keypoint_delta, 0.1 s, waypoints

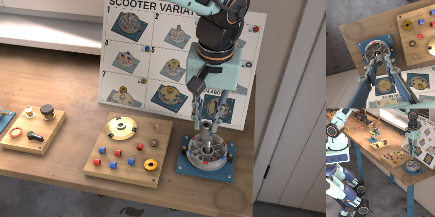R 88 522 483, 0 100 1, -97 0 22, 23. Camera 1415, -1 71 71, 100 1 0

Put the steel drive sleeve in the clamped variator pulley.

R511504494494500501510500499
